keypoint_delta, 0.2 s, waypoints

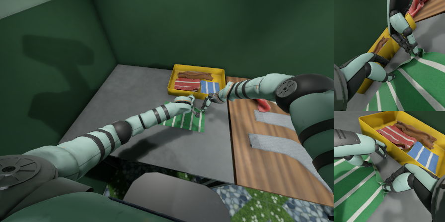R 197 580 423, -39 86 -33, -1 35 94, 0, tips 14 34 105, 18 41 105, 3 42 106. L 126 585 456, 9 98 19, -40 21 -89, 42, tips 11 -34 104, 18 -88 105, 3 -90 105. Base. Head 14 49. Camera 1383, -2 81 58, 100 3 0

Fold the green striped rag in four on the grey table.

R500500500500498496500501504t500516493i499490496m501495497 L490502503502499504498501497t500500500i500499499m500500500 B500500500 E499500
